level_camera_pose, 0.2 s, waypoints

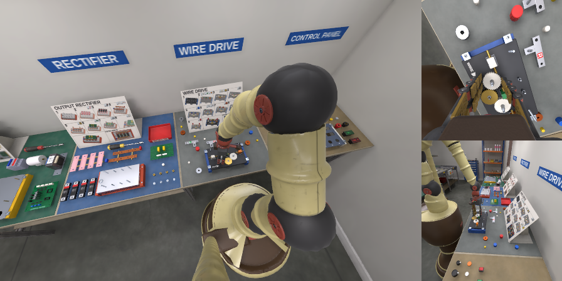R 65 803 352, 0 100 0, 13 0 99, 50. Base. Camera 1730, 0 86 51, 100 0 0
R516701338500600500513500599050 B500500500

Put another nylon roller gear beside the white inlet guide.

R511696335501600500513500599050
